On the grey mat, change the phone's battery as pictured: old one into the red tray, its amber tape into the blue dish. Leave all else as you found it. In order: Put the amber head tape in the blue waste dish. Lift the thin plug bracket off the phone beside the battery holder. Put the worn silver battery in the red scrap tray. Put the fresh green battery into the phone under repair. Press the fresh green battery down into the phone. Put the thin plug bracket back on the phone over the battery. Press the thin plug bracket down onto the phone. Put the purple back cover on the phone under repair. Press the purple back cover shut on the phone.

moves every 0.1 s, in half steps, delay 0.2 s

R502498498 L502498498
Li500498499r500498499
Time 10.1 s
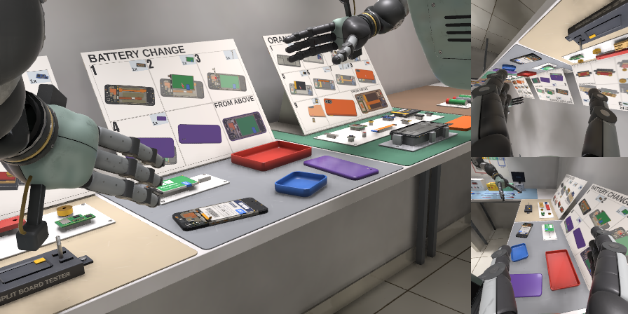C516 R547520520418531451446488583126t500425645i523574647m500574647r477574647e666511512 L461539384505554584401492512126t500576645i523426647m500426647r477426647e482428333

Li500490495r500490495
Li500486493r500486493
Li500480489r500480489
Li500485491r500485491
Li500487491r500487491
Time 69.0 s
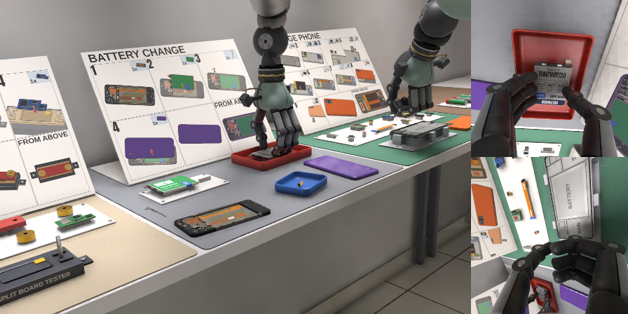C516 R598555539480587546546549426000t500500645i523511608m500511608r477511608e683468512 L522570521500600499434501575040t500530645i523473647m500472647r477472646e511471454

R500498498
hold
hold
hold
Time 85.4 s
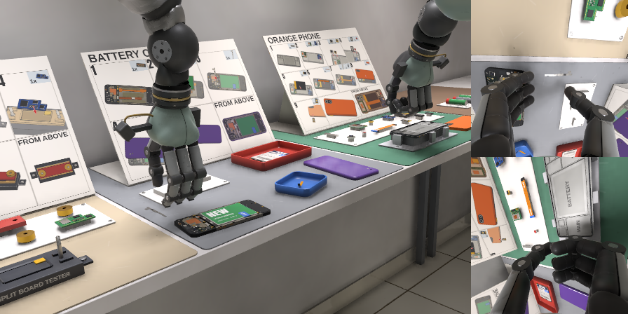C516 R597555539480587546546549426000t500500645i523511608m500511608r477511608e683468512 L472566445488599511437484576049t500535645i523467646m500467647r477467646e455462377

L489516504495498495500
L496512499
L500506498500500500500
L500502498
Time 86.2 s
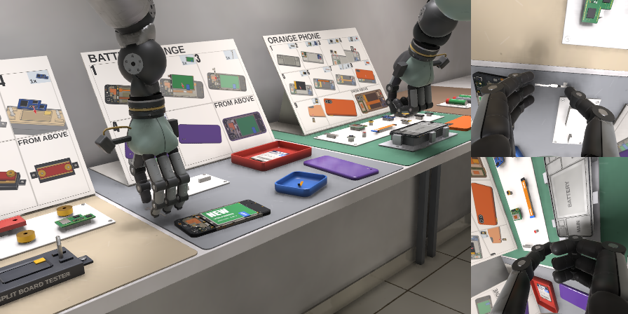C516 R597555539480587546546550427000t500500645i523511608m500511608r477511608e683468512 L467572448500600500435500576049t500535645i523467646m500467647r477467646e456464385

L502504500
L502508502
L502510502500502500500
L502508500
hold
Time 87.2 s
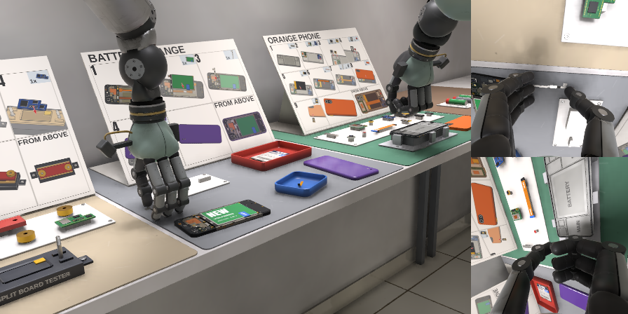C516 R597555539480587546546550427000t500500645i523511608m500511608r477511608e683468512 L467574449500600500435500576048t500534645i523468646m500468647r477468646e456465387

Lt500495499i500501500m500502500r500501500
Lt500492498i500503499m500503499r500503499
hold
Lt500495499i500502500r500502500
Lt500496499
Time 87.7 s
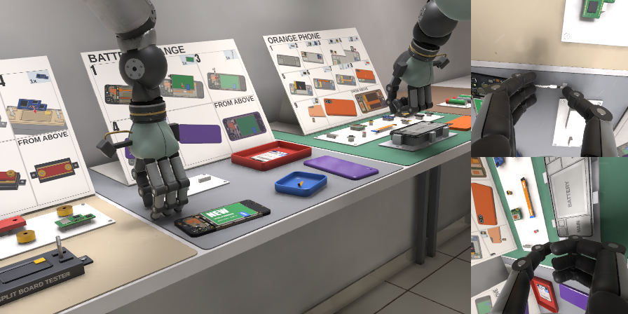C516 R597555539480587546546550426000t500500645i523511608m500511608r477511608e683468512 L467574449500600500435500576042t500530645i523471646m500470647r477472646e456465387

Lm500503500
hold
Lt500504502m500501501r500499501
hold
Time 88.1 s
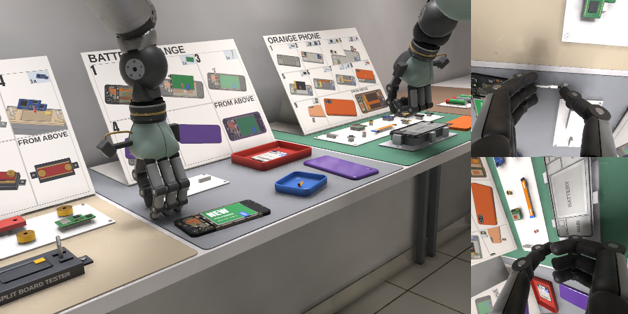C516 R597555539480587546546550427000t500500645i523511608m500511608r477511608e683468512 L467574449500600500435500576035t500525643i523473646m500472646r477474646e456465386

hold
L500498498
L500494498t500503501
L500484498t500503500
L500472498t500501500
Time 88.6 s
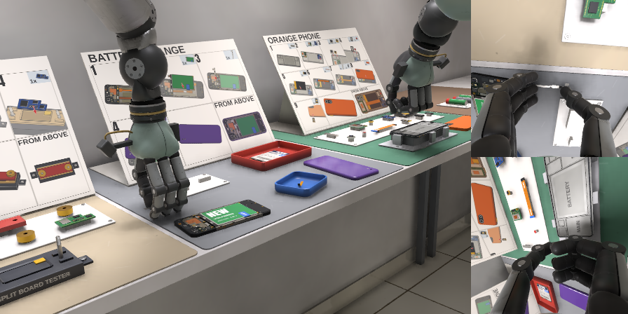C516 R597555539480587546546550427000t500500645i523511608m500511608r477511608e683468512 L467574449500600500435500576037t500528645i523473646m500473647r477473647e456465386

L500474498
L500486498
hold
hold
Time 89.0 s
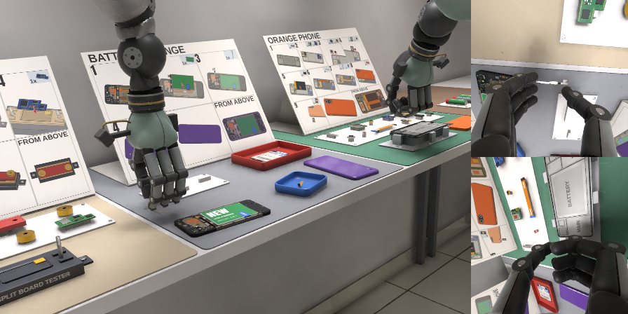C516 R597555539480587546546550427000t500500645i523511608m500511608r477511608e683468512 L467569449500600500435500576038t500529645i523473646m500473647r477473647e456463385

L502504500t500501500i500498501m500498500r500498500
L502510500498500500500t500505500i500495501m500495500r500495500
L502512500i500494500m500494500r500494500
L500512502
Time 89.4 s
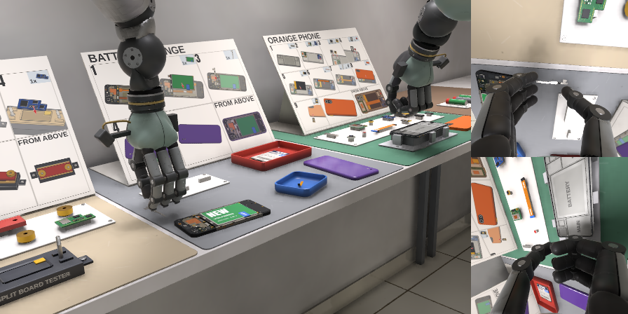C516 R597555539480587546546550427000t500500645i523511608m500511608r477511608e683468512 L467570449500600500435500576040t500530645i523472647m500472647r477472647e456463385

L500510502500498498500
L500510500
L500510498500500500500t500501500
L502508498
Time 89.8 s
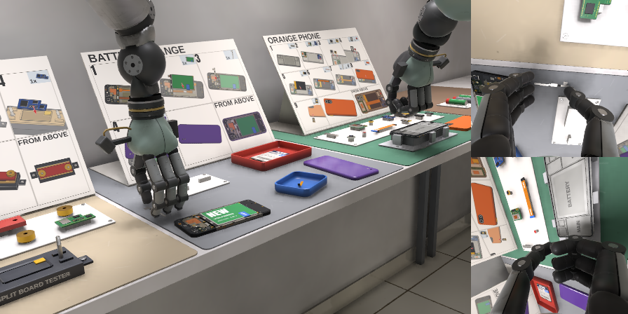C516 R597555539480587546546549426000t500500645i523511608m500511608r477511608e683468512 L467573449501600499435502576049t500534645i523467647m500467647r477467647e456465387

L502504498
hold
Lt500501500
Lt500502500
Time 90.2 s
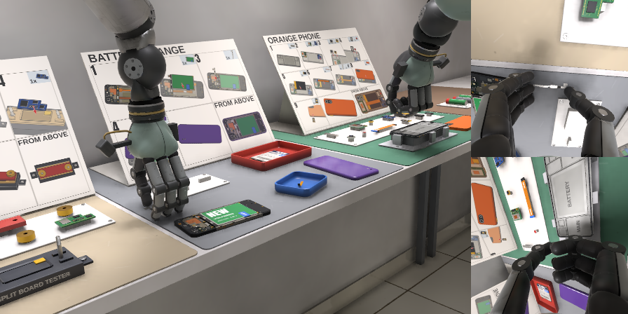C516 R597555538480587546546550427000t500500645i523511608m500511608r477511608e683468512 L467574449501600499435501576049t500534645i523467647m500467647r477467647e456466387

Lt500499500i500502500m500502500r500502500
Lt500495500i500505500m500505500r500505500
L501504496
Li500504500m500505500r500505500
L501504496t500497500i500501500m500501500r500502500
Lt500494499i500502499m500503499r500503499
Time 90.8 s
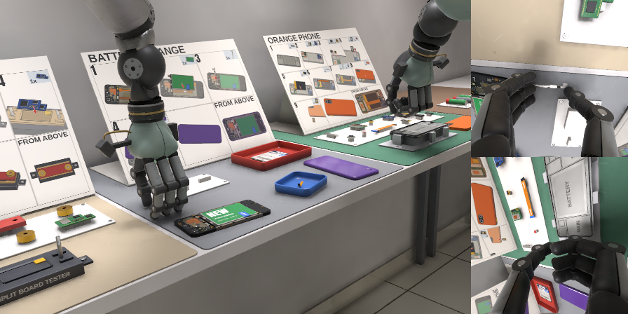C516 R597555539480587546546550426000t500500645i523511608m500511608r477511608e683468512 L466574449501600499435501576044t500533645i523471647m500471647r477469647e456466387

Lt500492498i500503499m500503499r500504499
hold
Lt500493499
hold
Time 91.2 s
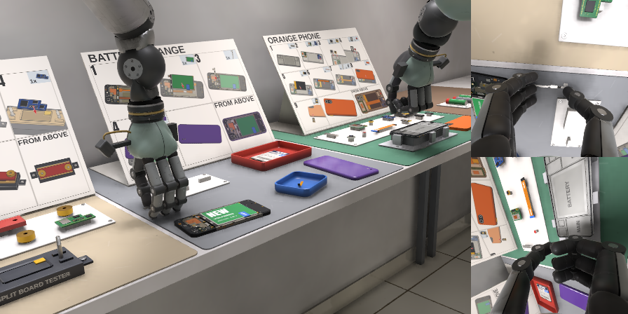C516 R597555539480587546546550426000t500500645i523511608m500511608r477511608e683468512 L466574450501600500435501576042t500531645i523473646m500471647r477471646e456466387

hold
L504498493
L504492493
L501480496
L500470500
L500478500e499486504
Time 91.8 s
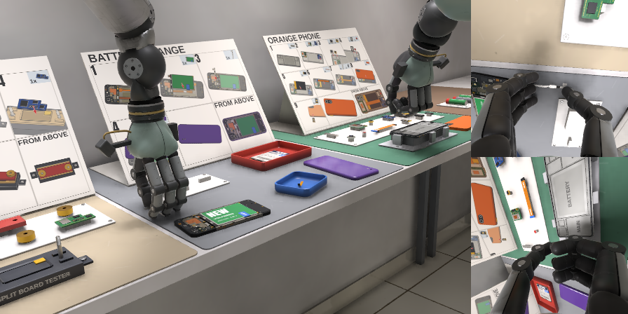C516 R597555539480587546546549427000t500500645i523511608m500511608r477511608e683468512 L467573449501600499435502576042t500530645i523474646m500470647r477473646e456465387

hold
L502498498
hold
L503496497502500502500
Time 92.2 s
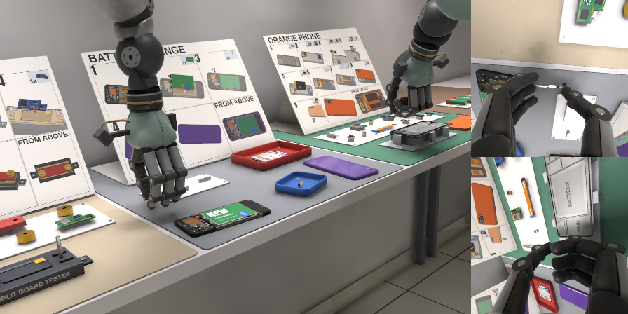C516 R597555539480587546546550427000t500500645i523511608m500511608r477511608e683468512 L466570449501600499435502576042t500529645i523474646m500469647r477473646e456463386

L518484485510502510500
L535472473518506518500
L555476457520508519500
L566488449513510513500
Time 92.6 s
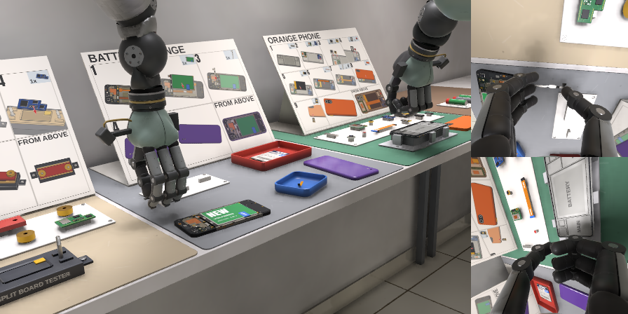C516 R597555539480587546546549426000t500500645i523511608m500511608r477511608e683468512 L468568448498600502435497576042t500529645i523474646m500469647r477473646e456462384

L566504451498510500500
L558516459485510486500
L546522469481508484500
L534518475485504486500e501500525
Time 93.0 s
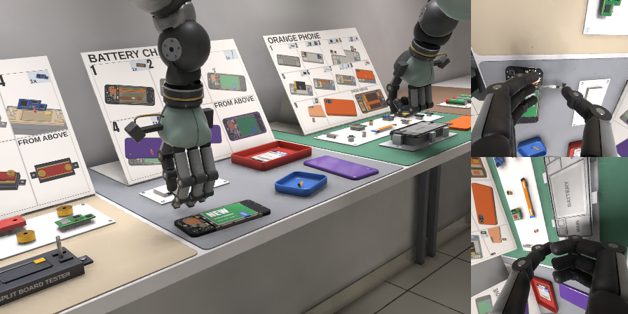C516 R598555538480587546546550427000t500500645i523511608m500511608r477511608e683468512 L481565438490599510442486580042t500529645i523474646m500469647r477473646e455463374

L518512483492502492500e501500515
L508508493
L503506497
L500504498500500498500
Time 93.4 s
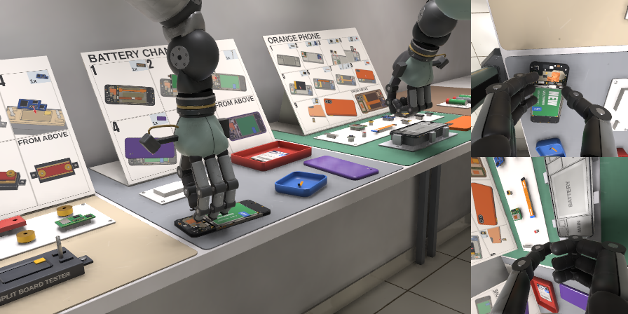C516 R597555539480587546546549426000t500500645i523511608m500511608r477511608e683468512 L488570433500600500444500583042t500529645i523474646m500469647r477473646e455464378

hold
hold
L500500500
hold
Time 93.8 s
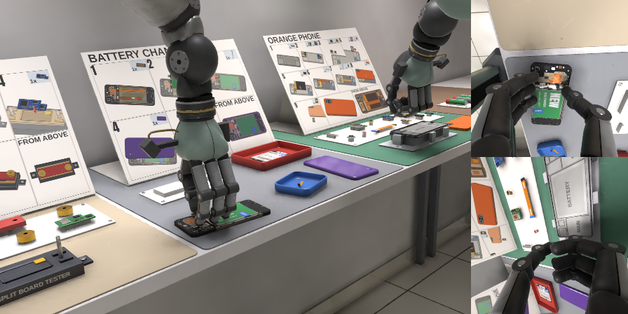C516 R597555539480587546546549427000t500500645i523511608m500511608r477511608e683468512 L488571433501600500444501583042t500529645i523474646m500469647r477473646e455464378

L502500498
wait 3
L500504498500500502500
L501508496
hold
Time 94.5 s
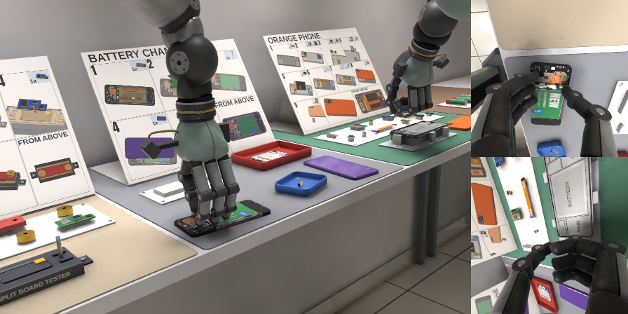C516 R597555539480587546546550427000t500500645i523511608m500511608r477511608e683468512 L489571433501600500444500583042t500529645i523474646m500469647r477473646e455465378

L500502498
hold
hold
Lt500497499i500499500m500504499
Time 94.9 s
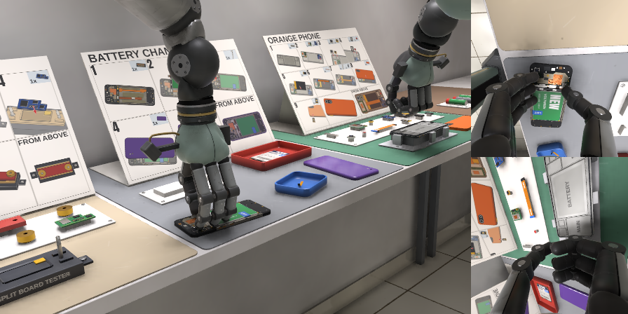C516 R597555539480587546546550427000t500500645i523511608m500511608r477511608e683468512 L489572433500600500444500583041t500529645i523475646m500470647r477473646e455465378

Lt500501500i500496501m500501500r500497501
Lt500505500i500493501m500497500r500494501
Lt500507500i500492501m500496500r500493501
Li500492501m500495500r500492501
Lr500492501
Li500498500m500497500r500491501
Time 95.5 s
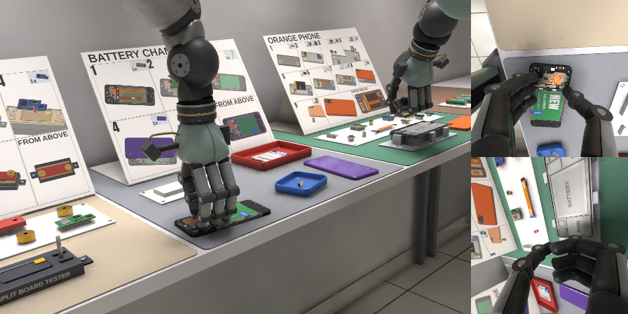C516 R597555539480587546546549426000t500500645i523511608m500511608r477511608e683468512 L488572433500600500444501583046t500532645i523471646m500468647r477472646e455465379

Lm500499500
Lr500492501
Lm500501500
Lr500501500
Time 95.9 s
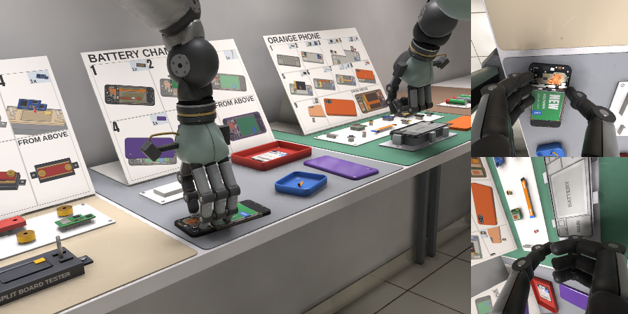C516 R597555539480587546546550427000t500500645i523511608m500511608r477511608e683468512 L488572433500600500444500583052t500535645i523466647m500465646r477468646e455465379

L500500498r500503500
L500494498r500504500
L500488498
L500486498502500500500
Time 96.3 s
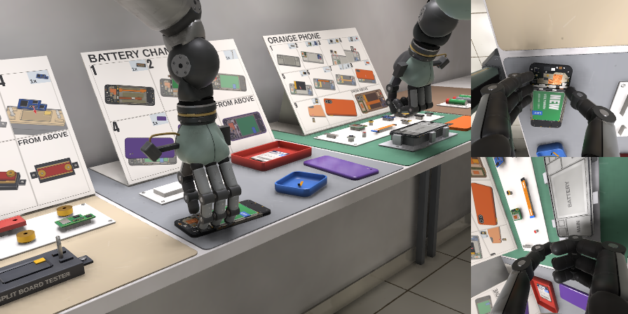C516 R597555539480587546546550427000t500500645i523511608m500511608r477511608e683468512 L489572433500600499444501583052t500535645i523467646m500466646r477464647e455465379

hold
hold
hold
hold
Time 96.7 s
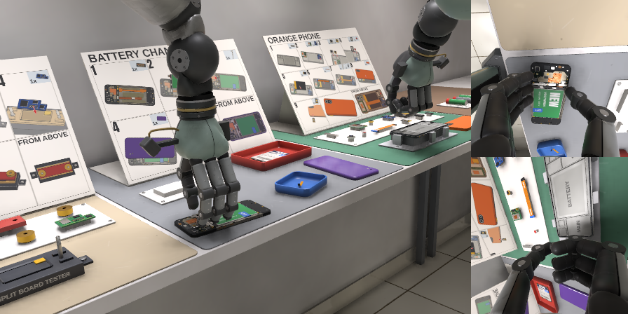C516 R597555539480587546546550427000t500500645i523511608m500511608r477511608e683468512 L488570433500600500444500583052t500535645i523466646m500466646r477466647e455464378

L501502496498494500500t500497500i500503500m500503500r500504500
L501504496498490500500t500493500i500507500m500507500r500507500
Lt500490500i500510500m500510500r500510500
L502500498500498500500t500498500i500501500m500501500r500501500
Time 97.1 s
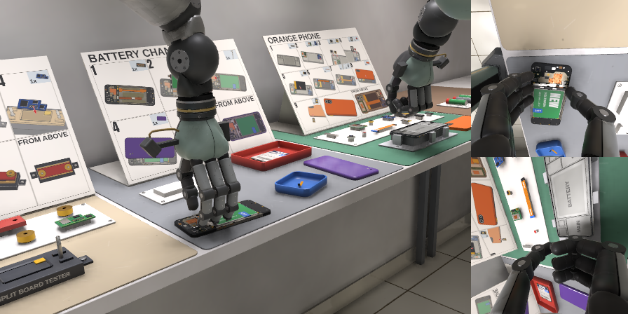C516 R597555539480587546546550427000t500500645i523511608m500511608r477511608e683468512 L488571433500600499442501581049t500534645i523467647m500467646r477468647e455465378

Lt500494499i500503499m500503499r500503499
Lt500498500i500502500m500502500r500502500
L500500498t500500501i500500501m500500501r500501500
L500502498t500497500i500502500m500501500r500502500
L500506498t500499500i500501500m500501500r500501500
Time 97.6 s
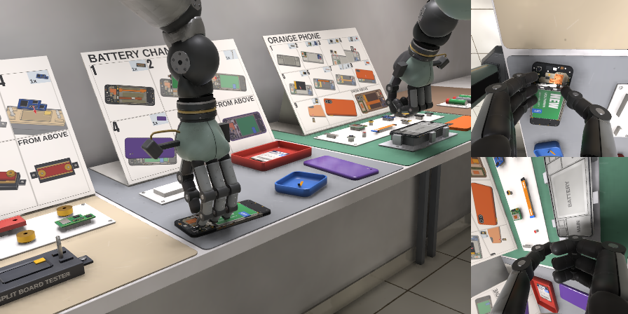C516 R597555539480587546546550427000t500500645i523511608m500511608r477511608e683468512 L489571433500600499440501580036t500527644i523474646m500474646r477474646e455465378

L500508498m500501500
L500506498t500495499i500503500m500503500r500502500
Lt500491498i500505499m500505499r500504499
L500506498500502500500t500490497i500505499r500505499
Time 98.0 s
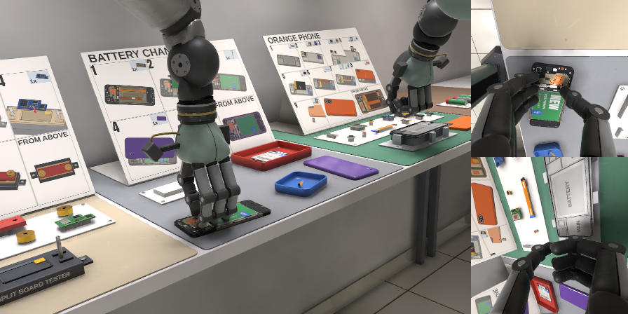C516 R597555539480587546546550427000t500500645i523511608m500511608r477511608e683468512 L489572433500600499440501580034t500526645i523475647m500474646r477475646e455465378

L498506500500506500500t500497500i500502500m500502500r500502500
hold
L498504500502504502500t500501500i500502499
L498504500502504502500t500501500i500502499
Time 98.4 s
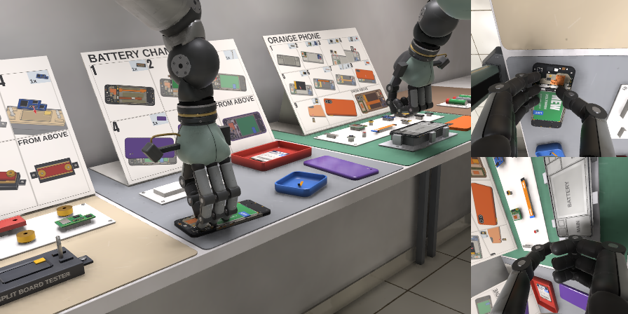C516 R598555538480587546546550427000t500500645i523511608m500511608r477511608e683468512 L489572432501600499442501581024t500519643i523477646m500478646r477477645e455465378

L496504499500504500500t500503500i500501499
Lt500504501i500501500m500499500r500499501
hold
Lt500502501i500502500
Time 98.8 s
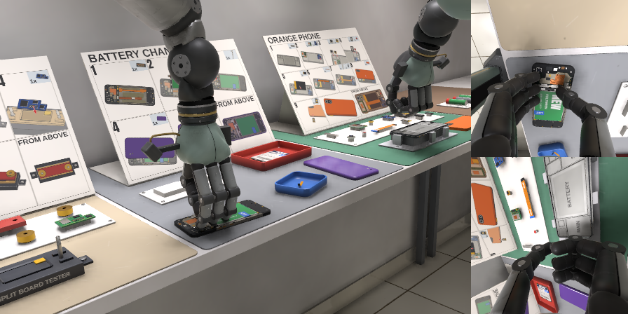C516 R598555539480587546546550426000t500500645i523511608m500511608r477511608e683468512 L489572432501600499445502583024t500519643i523475646m500477646r477478645e455465378

Lt500499500i500503499m500501500r500501500
Lt500498500i500504499m500502500
L498508500
L498510500
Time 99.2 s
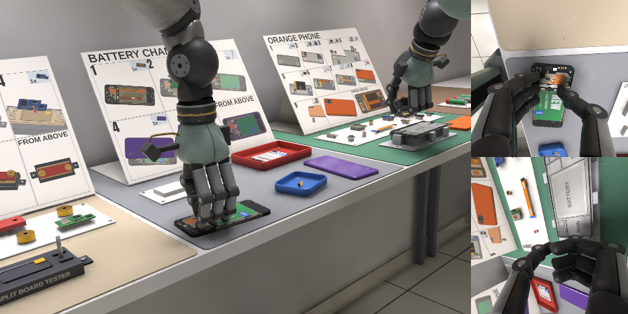C516 R598555539480587546546550427000t500500645i523511608m500511608r477511608e683468512 L489572432501600499445502583026t500521643i523475647m500477646r477477646e455465378

L498512500m500501500
Lt500501500i500503499
L498506498m500499501r500500501
L497500497t500502501i500502500
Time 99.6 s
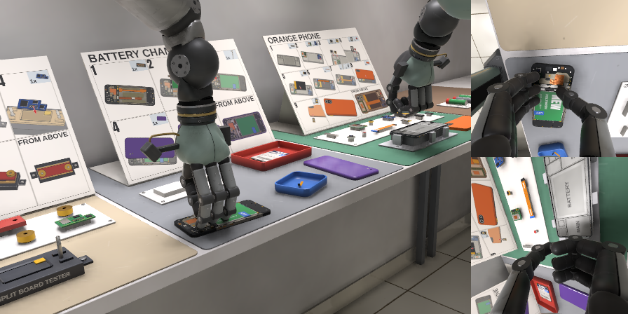C516 R598555538480587546546550427000t500500645i523511608m500511608r477511608e682468512 L489572432501600499445502583024t500520643i523475646m500478646r477478645e455466379

L496490499i500503500
L498482498502500502500t500501500m500499500
L502478498t500504501i500501500m500499500
L502480498
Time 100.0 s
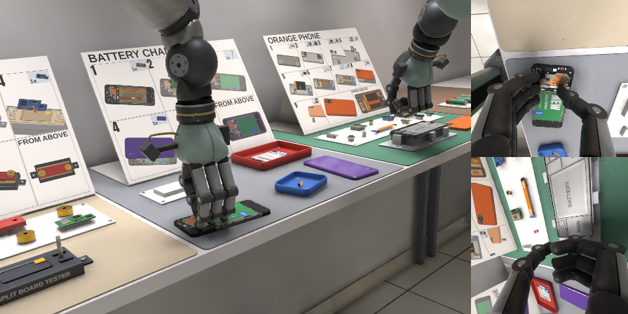C516 R597555539480587546546549426000t500500645i523511608m500511608r477511608e682468512 L489572432501600498445502583025t500521643i523475646m500478646r477477646e455465378

L502486498
hold
hold
hold
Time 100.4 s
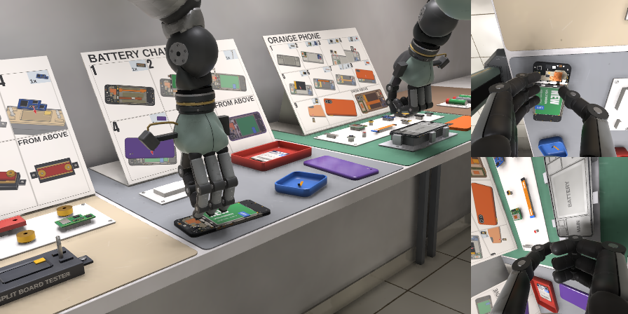C516 R597555539480587546546550427000t500500645i523511608m500511608r477511608e683468512 L489568432500600499445501583029t500524644i523477646m500477646r477477646e455464377

L500498498
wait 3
L500512500500498500500
L500524500500496500500
L500522498500496500500
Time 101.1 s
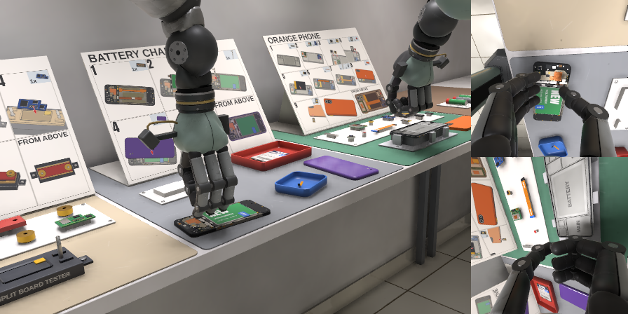C516 R597555539480587546546550427000t500500645i523511608m500511608r477511608e683468512 L488568433500600499445501583030t500525644i523477646m500477646r477477646e455464377

L502514498
hold
L500504498
L500504498500502500500
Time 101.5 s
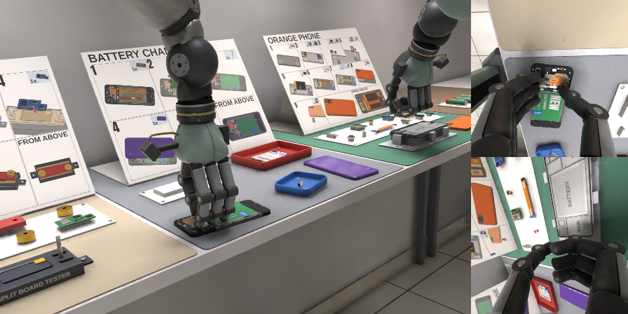C516 R597555539480587546546550427000t500500645i523511608m500511608r477511608e683468512 L488572433500600499443501582030t500525644i523477646m500477646r477477646e455466378

Lt500500501r500499501
L500504498500502500500
L500504498500504500500
L500504498500504500500
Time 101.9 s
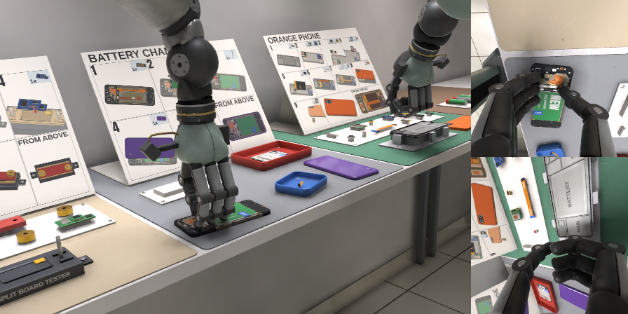C516 R597555539480587546546550427000t500500645i523511608m500511608r477511608e683468512 L488572433500600499443501582030t500525645i523477646m500477646r477478646e455466378

hold
L501504496500502500500
hold
Lt500502500
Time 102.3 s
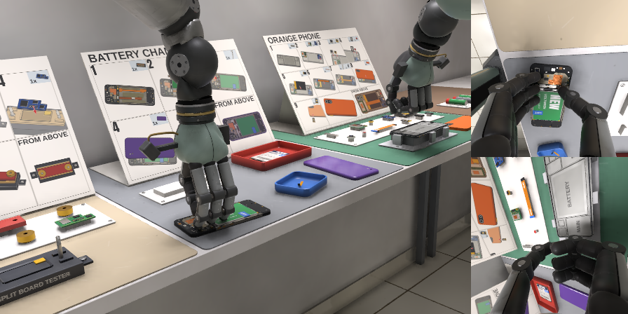C516 R597555539480587546546550427000t500500645i523511608m500511608r477511608e683468512 L488572433501600499445501584029t500524645i523477646m500477646r477477646e455466378

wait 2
L501502496t500502501r500498501
L501496496
L500488498e499488506
L500478498r500499500
L500474498t500499499r500500499
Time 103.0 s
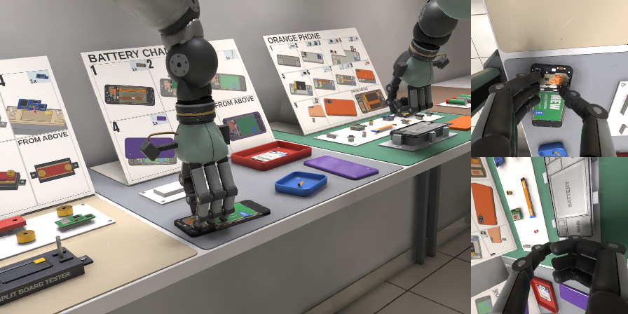C516 R597555539480587546546549426000t500500645i523511608m500511608r477511608e683468512 L488572433501600499446501584031t500525645i523477646m500477646r477477647e455466378

L502476498r500501499
L502486498
L500494498
hold
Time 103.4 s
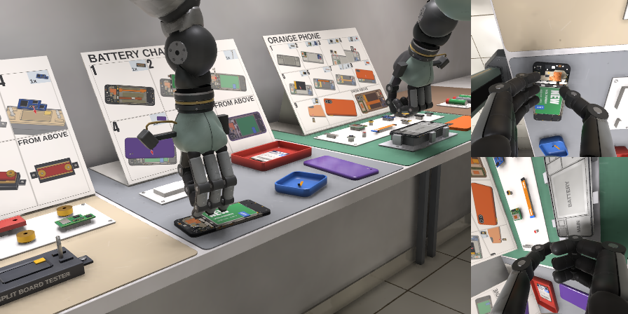C516 R597555539480587546546550426000t500500645i523511608m500511608r477511608e683468512 L488568433501600499446501584031t500525645i523477646m500477646r477476647e455463377

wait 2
Lt500504501i500496501m500496501r500496501
Lt500525503i500477503m500477503r500477503
Lt500551498i500452499m500452499r500452499
Lt500562488i500440490m500440490r500440490
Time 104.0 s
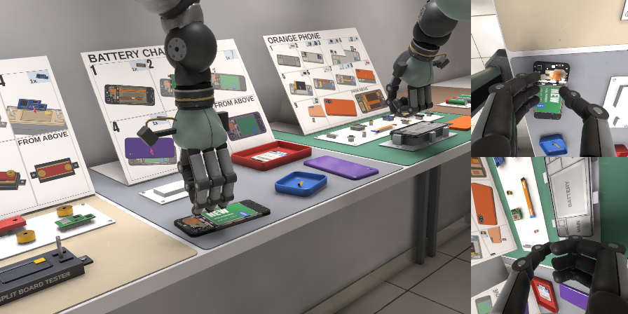C516 R597555539480587546546550427000t500500645i523511608m500511608r477511608e683468512 L488566433501600499446501584030t500525645i523477646m500477646r477477646e455462377

Lt500556479i500451485m500446481r500451485
Lt500536480
Lt500520486i500481488m500482488r500481488
Lt500509492i500488491r500488491
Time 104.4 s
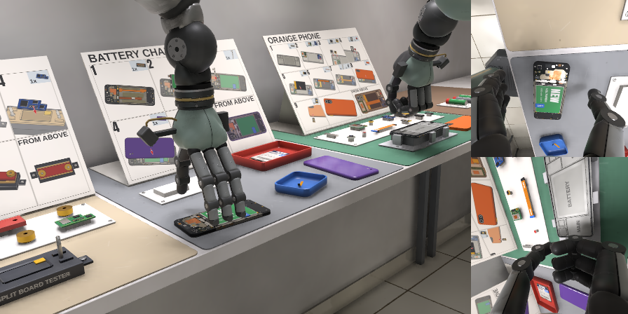C516 R597555539480587546546549427000t500500645i523511608m500511608r477511608e683468512 L488566433501600499446501584126t500582640i523417642m500416641r477417642e455462377

Lm500496497
hold
L521490509505500503500t500497503i500503502m500504502r500503502
L557472529515500505500t500493506i500508504m500508504r500508504
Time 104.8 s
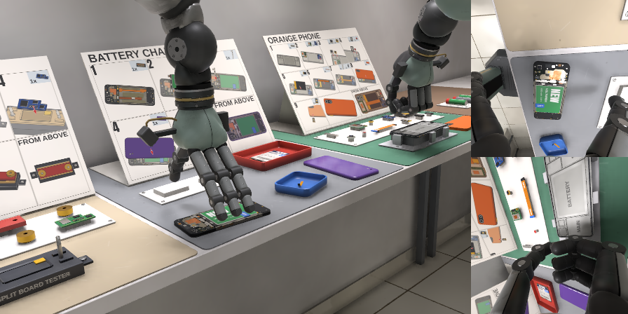C516 R597555539480587546546549427000t500500645i523511608m500511608r477511608e683468512 L488566433501600499446501584126t500601627i523399630m500398629r477399630e455462377

L583466543517500506500t500496504i500511506m500511506r500511506
L594474547513498505500t500495504i500505502m500504502r500505502
L598482550511498505500t500496503i500504502m500504502r500504502e522506613
L595488552510500502500t500496504e534490624
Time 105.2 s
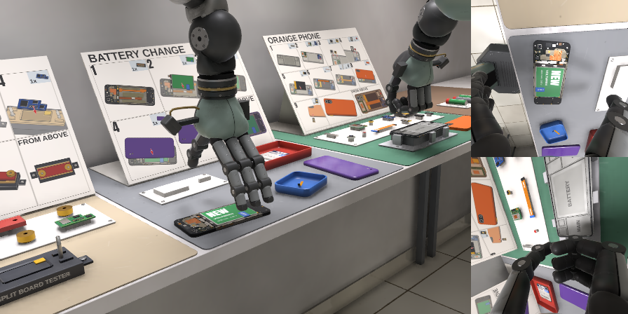C516 R597555538480587546546550427000t500500645i523511608m500511608r477511608e683468512 L498562438497600507446492584126t500597630i523406634m500406634r477406634e456463383

L593488551512500501500t500499501m500501501e543478622
L592486549515500499500m500501501r500500501
L591482551521500496500t500499501i500499500m500499500r500499500
L591482553526500493500t500495503i500501501m500502501r500501501
